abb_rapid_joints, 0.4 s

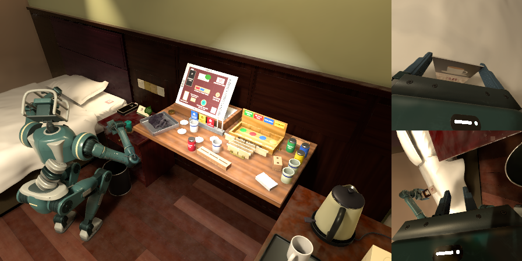R joints 34 42 -27 123 -102 68 75, 445 -87 79, 34 76 -55, -21 -51 -83, 30. L joints 98 48 -94 49 -132 112 105, 505 600 137, -31 66 -69, 91 42 0, 110. Torso joints 17. Base. Camera -946 -1268 1239, 78 24 -57, 30 -95 0
T_ROB_R: MoveAbsJ [33.7,42.3,-26.7,122.8,-102.5,67.9,74.6], vmax, fine, tool0;
T_ROB_R: g_MoveTo 29.6;
T_ROB_L: MoveAbsJ [97.6,48.0,-93.6,48.5,-132.3,111.9,104.6], vmax, fine, tool0;
T_ROB_L: g_MoveTo 109.5;
Set_torso [16.9];
Set_base [0.0,0.0,0.0];

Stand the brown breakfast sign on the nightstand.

T_ROB_L: MoveAbsJ [97.7,47.9,-93.7,47.7,-132.4,111.5,103.9], vmax, fine, tool0;
T_ROB_L: g_MoveTo 105.5;
Set_base [0.0,0.2,0.0];
